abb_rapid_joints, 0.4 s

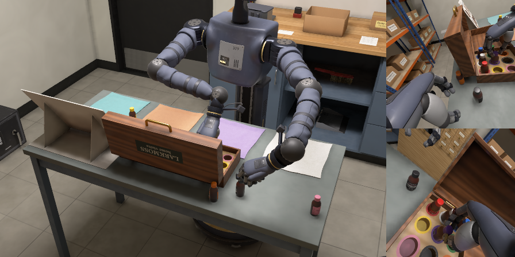R joints 80 -2 -95 90 -137 82 -93, 499 147 894, 0 0 -100, 99 17 0, 14, tips 15 32 125, 24 60 126, 6 60 126, -10 43 56, -22 42 51. L joints 90 44 -105 34 144 -82 -66, 617 389 947, -26 -18 -95, -57 82 0, 36, tips 15 -21 124, 23 -72 125, 7 -73 126, -10 -40 66, -21 -39 60. Torso joints 675. Base. Camera 1613 859 1885, -67 -49 -56, -58 82 -1
T_ROB_R: MoveAbsJ [79.9,-1.7,-94.7,90.3,-137.1,82.4,-93.0], vmax, fine, tool0;
T_ROB_R: g_MoveTo 13.6;
T_ROB_R: Set_thumb [14.5,31.6,124.7];
T_ROB_R: Set_index [24.1,59.9,125.5];
T_ROB_R: Set_middle [6.0,60.3,125.5];
T_ROB_R: Set_ring [-10.1,43.2,55.6];
T_ROB_R: Set_little [-22.2,42.0,50.8];
T_ROB_L: MoveAbsJ [90.0,44.1,-105.4,34.3,143.7,-82.3,-65.7], vmax, fine, tool0;
T_ROB_L: g_MoveTo 36.0;
T_ROB_L: Set_thumb [14.6,-21.4,124.4];
T_ROB_L: Set_index [23.5,-72.1,125.4];
T_ROB_L: Set_middle [6.7,-72.6,125.7];
T_ROB_L: Set_ring [-9.9,-40.2,66.1];
T_ROB_L: Set_little [-21.2,-39.4,59.7];
Set_torso [674.7];
Set_base [0.0,0.0,0.0];

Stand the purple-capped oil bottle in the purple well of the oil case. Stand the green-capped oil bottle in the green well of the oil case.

T_ROB_R: g_MoveTo 24.8;
T_ROB_R: Set_thumb [14.5,24.5,124.8];
T_ROB_R: Set_index [24.3,67.4,125.6];
T_ROB_R: Set_middle [6.0,67.3,125.6];
T_ROB_R: Set_ring [-10.2,42.3,57.6];
T_ROB_R: Set_little [-21.6,41.0,52.3];
T_ROB_L: g_MoveTo 36.5;
T_ROB_L: Set_thumb [14.8,-20.8,124.4];
T_ROB_L: Set_middle [6.8,-72.8,125.7];
T_ROB_L: Set_ring [-10.0,-40.2,65.7];
T_ROB_L: Set_little [-21.7,-39.3,59.0];
